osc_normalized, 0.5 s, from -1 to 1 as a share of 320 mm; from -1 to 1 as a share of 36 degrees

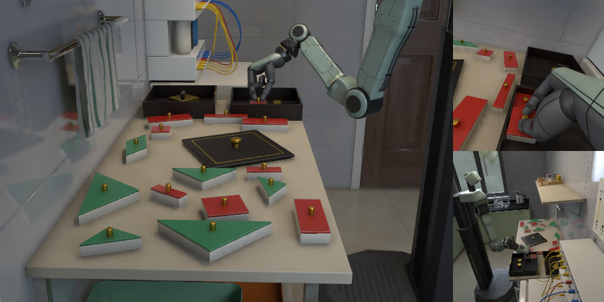R 506 -191 876, 8 41 -91, 99 -12 3, 1, tips 20 40 148, 22 67 151, 8 54 76, -14 52 68. Base. Camera 415 1610 1332, 10 -93 -34, -99 -11 0

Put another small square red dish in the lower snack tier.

[0.015, 0.008, -0.065, 0.000, 0.000, 0.000, 1.00, 0.000, 0.000, 0.000, 0.000, 0.000, 0.000, 0.000, 0.000, 0.000, 0.000, 0.000, 0.000, 0.000, 0.000, 0.000]
